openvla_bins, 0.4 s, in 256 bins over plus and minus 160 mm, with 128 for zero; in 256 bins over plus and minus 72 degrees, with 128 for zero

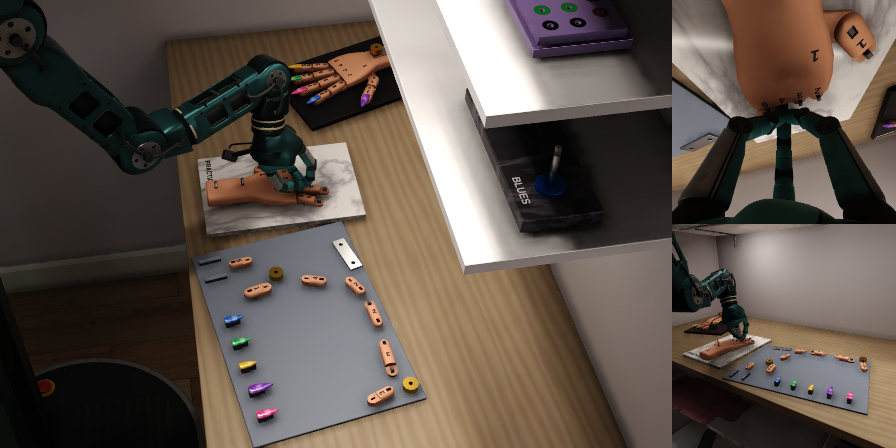R -67 -82 1944, 37 51 78, 47 -83 32, 0, tips 0 -6 152, 7 4 153, -7 4 154. Base. Camera 1389, 0 -70 -72

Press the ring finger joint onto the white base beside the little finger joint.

127 129 129 128 128 128 0 128 128 128 128 128 128 127 128 128 128 128 128
